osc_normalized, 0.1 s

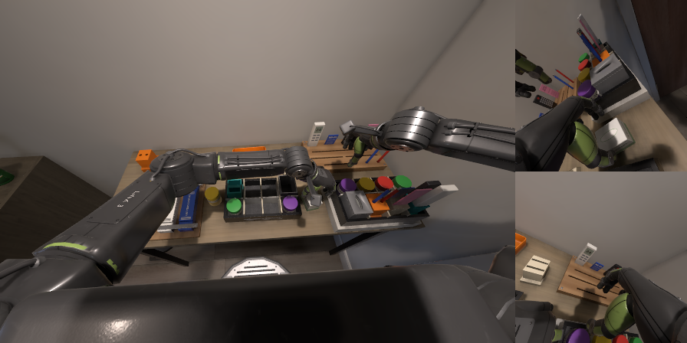R 426 -320 201, 0 0 -100, 97 -25 0, 57, tips 15 11 125, 24 83 126, 6 83 126, -10 40 66, -22 39 59. L 356 -228 76, 1 0 -100, -15 99 0, 65, tips 15 -7 124, 24 -87 125, 6 -87 125, -10 -40 65, -21 -39 59. Base. Head -3 56. Camera 94 -8 621, 56 -3 -83, -6 -100 0

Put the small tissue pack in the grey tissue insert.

[0.000, 0.000, 0.000, 0.000, 0.000, 0.000, -0.19, 0.000, 0.000, 0.000, 0.000, 0.000, 0.000, 0.000, 0.000, 0.000, 0.000, 0.000, 0.000, 0.000, 0.000, 0.000, 0.002, 0.002, -0.046, 0.000, 0.000, 0.000, -0.35, 0.000, 0.000, 0.000, 0.000, 0.000, 0.000, 0.000, 0.000, 0.000, 0.000, 0.000, 0.000, 0.000, 0.000, 0.000, 0.000, 0.000, 0.000, 0.000, 0.000]
